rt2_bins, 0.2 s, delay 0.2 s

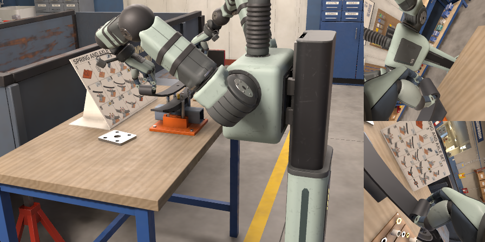R 408 -503 1016, 3 -25 -97, 100 3 2, 14, tips 13 20 104, 12 57 104, 5 37 52, -9 37 47. L 399 10 1018, -6 -23 -97, 100 0 -6, 16, tips 13 -19 104, 12 -56 104, 5 -38 52, -8 -36 47. Base. Camera -208 1205 1388, 36 -87 -34, -93 -37 -3

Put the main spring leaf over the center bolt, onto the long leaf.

0 128 128 119 128 127 130 255 128 128 128 128 128 128 128 128 128 128 128 128 129 128 119 128 128 128 254 128 128 128 128 128 128 128 128 128 128 128 128 128 128 128
